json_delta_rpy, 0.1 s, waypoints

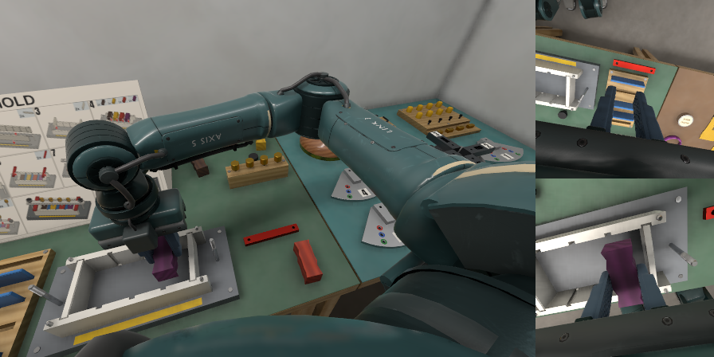R 363 -1 100, 0 -1 -100, -26 -97 1, 32. L 327 309 243, 1 0 -100, 27 96 0, 24. Base. Camera 99 -44 465, 61 -39 -69, -53 -85 0

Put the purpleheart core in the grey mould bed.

{"right": {"position": {"x": -0.9, "y": 0.5, "z": -43.7}, "grip": 0.00}, "left": {"position": {"x": 0.0, "y": -0.3, "z": 0.3}, "rotation": {"roll": 0.2, "pitch": 0.5, "yaw": 0.6}}, "base": {"forward": 0.1, "left": -0.4, "turn_left": 0.0}}
